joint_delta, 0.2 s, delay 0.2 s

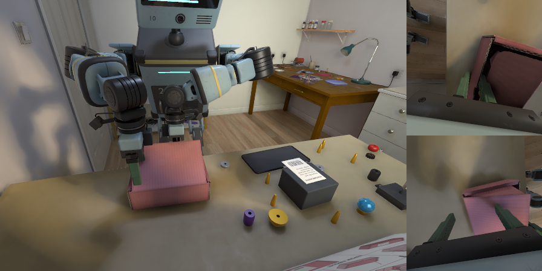R joints 133 12 -106 56 -73 85 -52, 651 -106 135, 0 0 -100, -100 -8 0, 90. L joints 134 10 -109 96 -90 72 1, 506 -9 72, 17 0 -99, 98 9 17, 22. Torso joints 333. Base. Camera 1083 19 476, -86 10 -49, 10 99 2

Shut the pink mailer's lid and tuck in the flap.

R483518492545485472526499 L505501506498508506496501 B500500500
